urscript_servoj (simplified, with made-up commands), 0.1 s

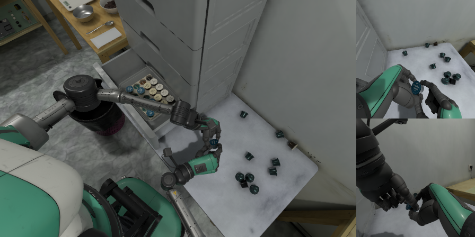R joints 27 44 -64 124 -46 -91 135, 489 -162 125, 84 10 -53, 39 -79 47, 12, tips 16 28 124, 16 66 125, 7 44 63, -10 43 56, -22 42 51. L joints 79 15 -82 89 59 -59 83, 496 -154 133, -28 -48 -83, -96 12 26, 18, tips 15 -24 124, 15 -70 125, 6 -44 74, -10 -40 66, -21 -39 59. Torso joints 235. Base. Camera 235 -205 850, 33 28 -90, 60 -80 -3
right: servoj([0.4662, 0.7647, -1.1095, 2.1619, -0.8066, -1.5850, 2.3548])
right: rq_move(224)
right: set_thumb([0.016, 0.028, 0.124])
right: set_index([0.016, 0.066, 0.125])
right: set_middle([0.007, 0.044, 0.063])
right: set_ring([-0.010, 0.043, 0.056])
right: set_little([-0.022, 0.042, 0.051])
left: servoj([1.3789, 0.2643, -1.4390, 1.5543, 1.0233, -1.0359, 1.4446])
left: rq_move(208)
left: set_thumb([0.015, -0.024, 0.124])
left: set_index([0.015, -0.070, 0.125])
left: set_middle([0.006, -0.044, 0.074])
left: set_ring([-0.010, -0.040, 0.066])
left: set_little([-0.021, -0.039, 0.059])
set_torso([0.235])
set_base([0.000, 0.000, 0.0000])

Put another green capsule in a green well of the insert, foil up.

right: rq_move(255)
right: set_thumb([0.016, 0.031, 0.123])
right: set_index([0.016, 0.064, 0.124])
right: set_middle([0.007, 0.045, 0.063])
right: set_ring([-0.010, 0.044, 0.056])
right: set_little([-0.021, 0.041, 0.052])
left: servoj([1.3793, 0.2653, -1.4387, 1.5555, 1.0229, -1.0357, 1.4449])
left: rq_move(223)
left: set_thumb([0.015, -0.028, 0.123])
left: set_index([0.015, -0.065, 0.125])
left: set_middle([0.006, -0.044, 0.073])
left: set_ring([-0.010, -0.040, 0.065])
left: set_little([-0.021, -0.039, 0.058])
set_base([0.000, 0.000, -0.0001])
